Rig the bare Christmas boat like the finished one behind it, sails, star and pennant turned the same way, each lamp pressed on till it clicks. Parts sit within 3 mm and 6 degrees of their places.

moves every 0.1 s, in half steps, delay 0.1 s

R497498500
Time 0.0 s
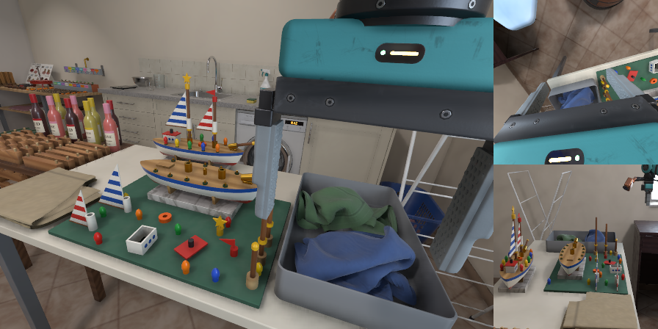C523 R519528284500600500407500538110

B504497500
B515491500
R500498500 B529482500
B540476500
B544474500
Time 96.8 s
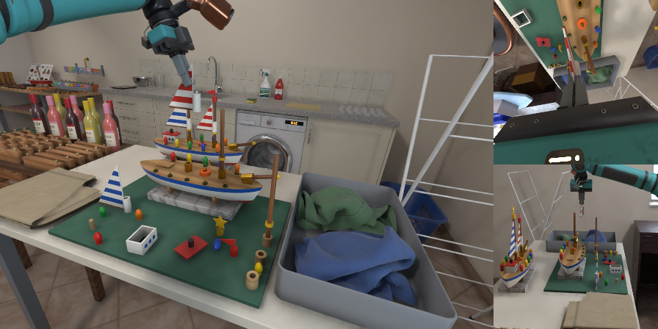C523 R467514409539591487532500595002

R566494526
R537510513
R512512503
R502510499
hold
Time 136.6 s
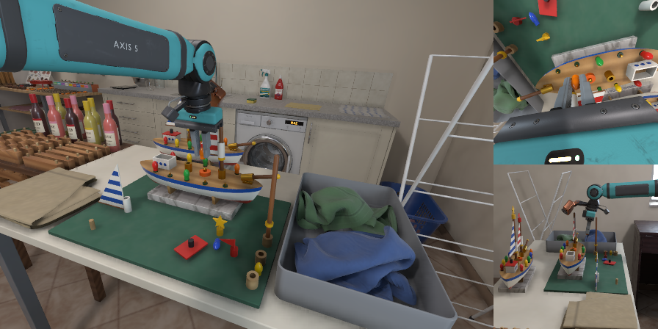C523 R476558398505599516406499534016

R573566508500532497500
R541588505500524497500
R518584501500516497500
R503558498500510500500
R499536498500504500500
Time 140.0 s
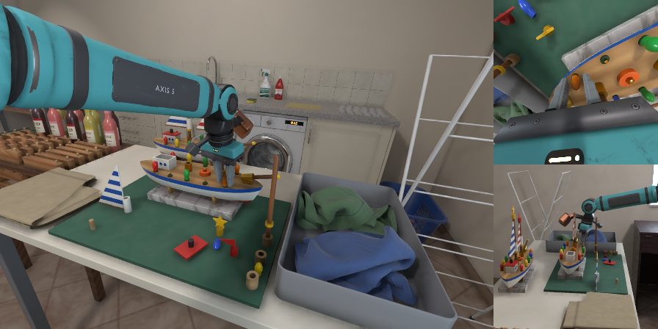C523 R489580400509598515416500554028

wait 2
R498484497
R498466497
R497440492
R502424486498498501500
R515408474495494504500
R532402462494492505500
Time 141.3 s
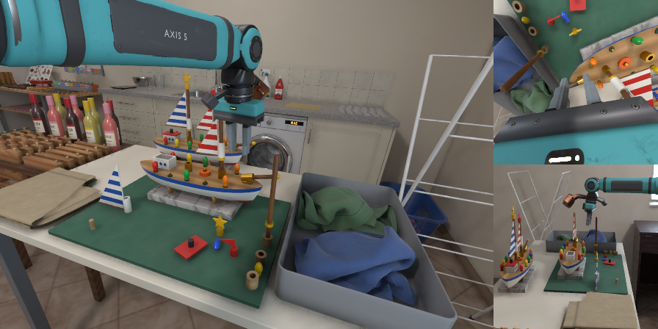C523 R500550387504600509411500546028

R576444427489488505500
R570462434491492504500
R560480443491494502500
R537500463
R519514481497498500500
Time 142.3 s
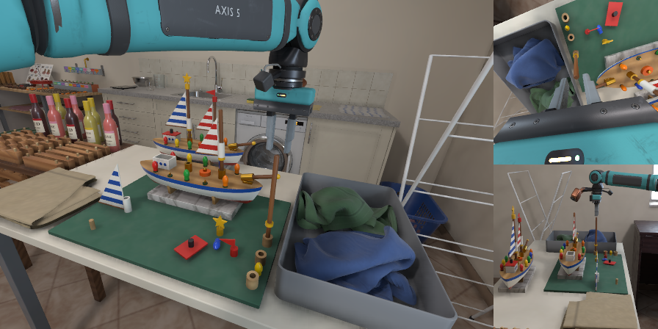C523 R519543370500600500408500538028

hold
hold
hold
R494496499
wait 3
R497512500
R497528500
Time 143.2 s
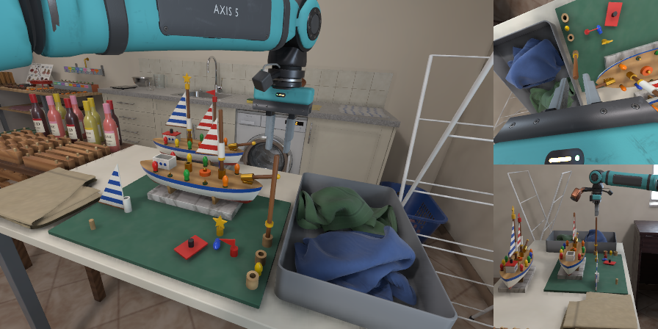C523 R519543370500600500408500538028

R497544500
R497550500
R497542500
R497532500
R496518498
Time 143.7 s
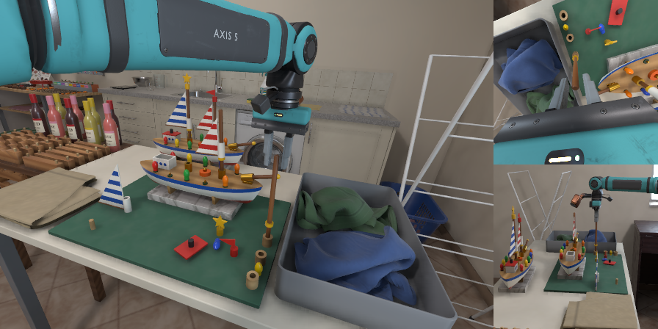C523 R519553370500600500408500538028

R496510498
R497504500
R497502500
hold
R499500498500500500472
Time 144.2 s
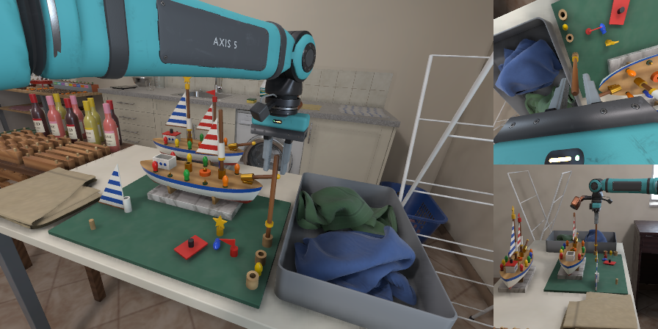C523 R519556370500600500408500538028

R499498498
hold
hold
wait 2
R496480498
R494462499
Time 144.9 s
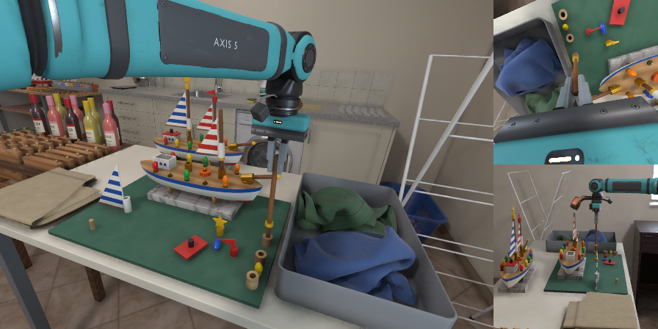C523 R519556370500600500408500538011

R490442497
R480434500
R452426503
R424422511
R402422522
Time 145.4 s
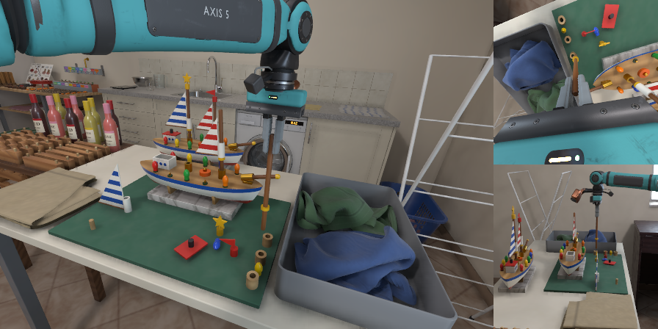C523 R514542370500600500408500538011

R392426532
R390432543
R392436552
R396444564
R398450570
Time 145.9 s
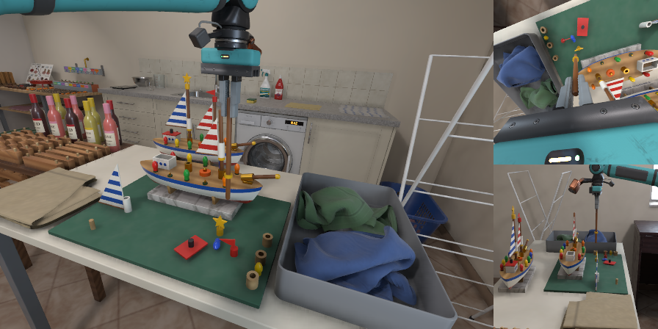C523 R490526380500600500408500538011

R402454579
R404458585
R411468595
R419476602
R429488609
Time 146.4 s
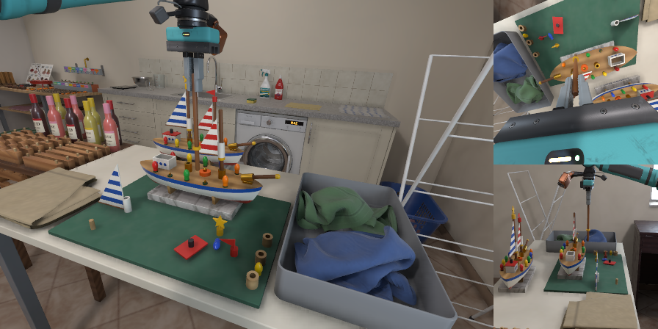C523 R468517400500600500408500538011

R440500611
R457516596
R474528573
R490528540
R498520514
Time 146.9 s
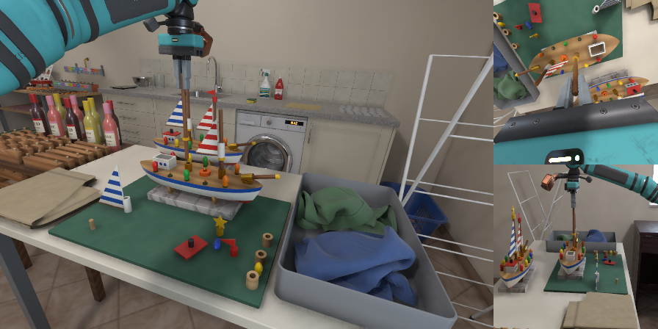C523 R457520422500600500408500538011

R502510499
hold
hold
hold
hold
hold
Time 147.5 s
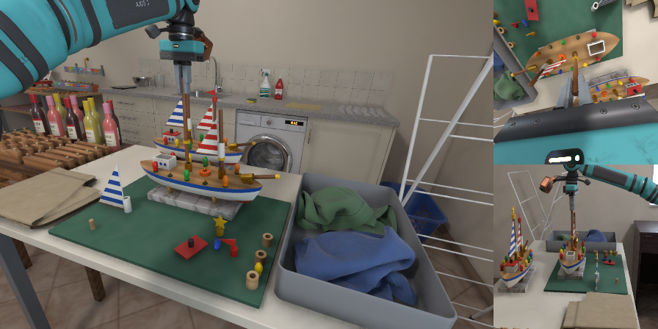C523 R457522423500600500408500538011

hold
R502496496
R504496495
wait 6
R500500497
hold
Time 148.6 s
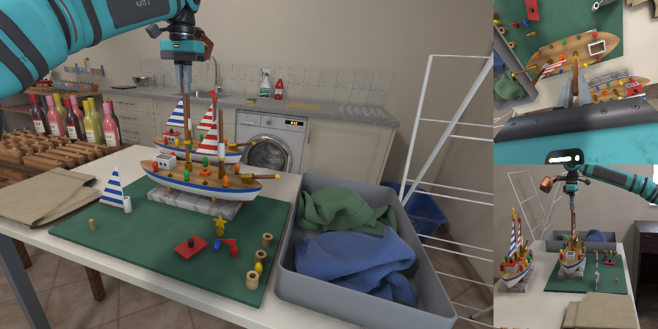C523 R457522423500600500408500538011

R500504497
R500506497
R500510497
R500510497
R500510497
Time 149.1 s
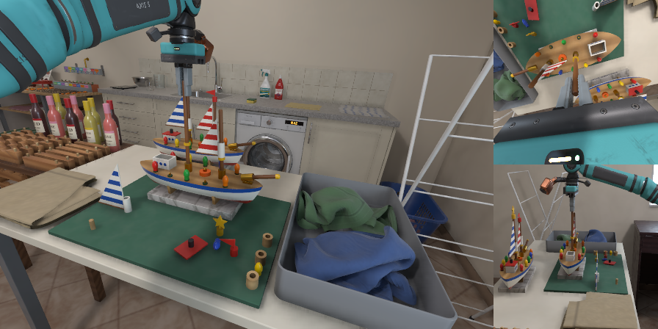C523 R457524423500600500408500538011

R499510498
R499510498
R499510498
R500510497
R500512497
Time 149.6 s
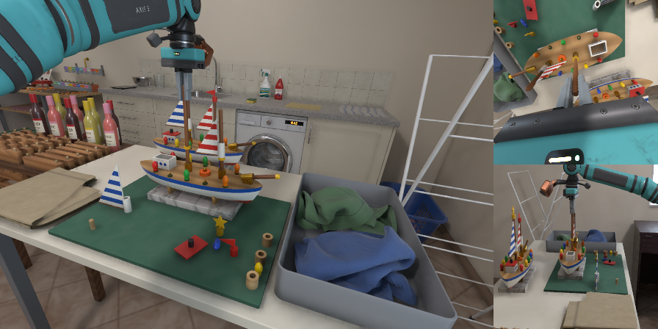C523 R457527423500600500408500538011

R500512497
R500510497
R500510497
R500510497
R500508497
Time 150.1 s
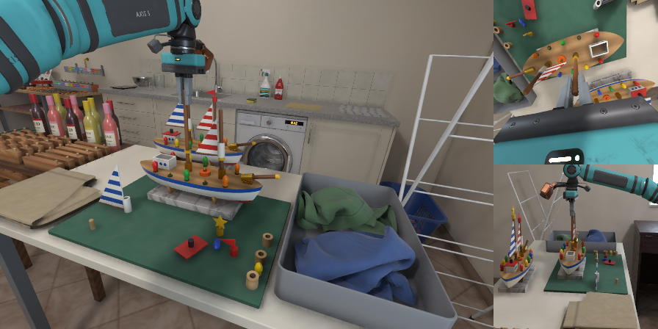C523 R457530423500600500408500538011

hold
hold
R499498498
hold
hold
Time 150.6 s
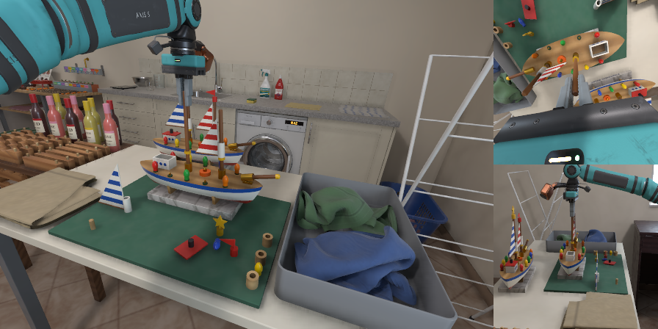C523 R457531423500600500408500538011

hold
R500498497
hold
R500498497500500500517
hold
hold
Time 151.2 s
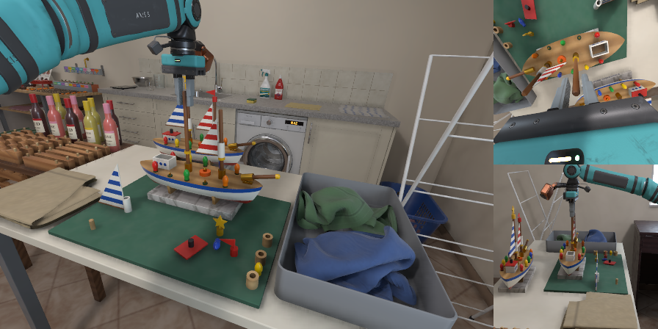C523 R457531423500600500408500538028

hold
hold
hold
R499480498
R499462498
